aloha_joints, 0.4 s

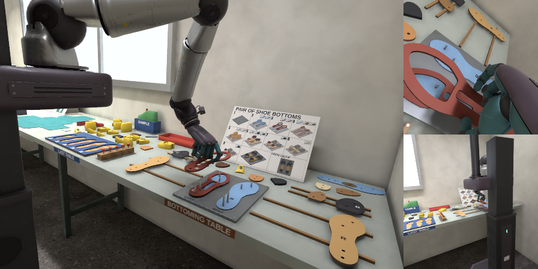R joints 45 77 43 107 66 -73 -23, 462 -158 98, 3 0 -100, 7 -100 0, 30, tips 16 16 108, 16 77 108, 6 44 63, -10 43 56, -22 42 51. Torso joints 853. Base. Camera -170 -615 378, 77 59 -23, 62 -78 7
[0.784, 1.348, 0.755, 1.869, 1.160, -1.281, -0.407, 0.31, 0.016, 0.016, 0.108, 0.016, 0.077, 0.108, 0.006, 0.044, 0.063, -0.010, 0.043, 0.056, -0.022, 0.042, 0.051, 0.853, 0.000, 0.000, 0.000]

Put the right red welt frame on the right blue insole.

[0.957, 1.318, 0.680, 1.747, 1.099, -1.092, -0.597, 0.16, 0.016, 0.021, 0.107, 0.017, 0.073, 0.107, 0.006, 0.044, 0.063, -0.010, 0.043, 0.056, -0.022, 0.042, 0.051, 0.851, 0.000, 0.000, 0.000]
